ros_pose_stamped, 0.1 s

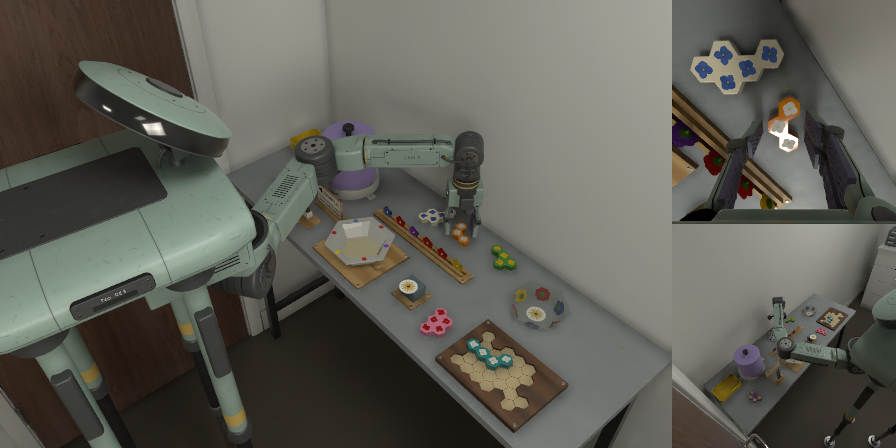R 816 10 32, 1 0 -100, 85 -52 1, 53. Base. Camera -10 -869 1131, 34 65 -67, 86 -50 -5
pose: {position: {x: 0.8163, y: 0.0098, z: 0.0318}, orientation: {x: 0.872, y: 0.490, z: 0.003, w: 0.002}}
gripper: {position: 0.0532}
base: {forward: 0.0000, left: 0.0000, turn_left: 0.000}

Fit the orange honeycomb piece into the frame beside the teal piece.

pose: {position: {x: 0.8164, y: 0.0095, z: 0.0292}, orientation: {x: 0.872, y: 0.490, z: 0.003, w: 0.002}}
base: {forward: -0.0001, left: -0.0001, turn_left: 0.000}
